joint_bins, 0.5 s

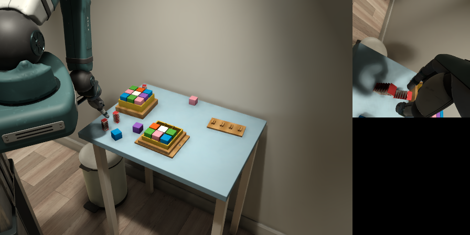R joints -58 62 132 -54 -42, 274 320 86, 42 -8 -90, -1 100 -9, 17, tips 15 24 125, 15 70 125, 6 43 74. Torso joints 816. Base. Camera 103 -634 743, 36 72 -59, 90 -44 2

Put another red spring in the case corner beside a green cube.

122 129 128 127 123 46 128 128 128 128 128 128 128 128 128 128 128 128 128
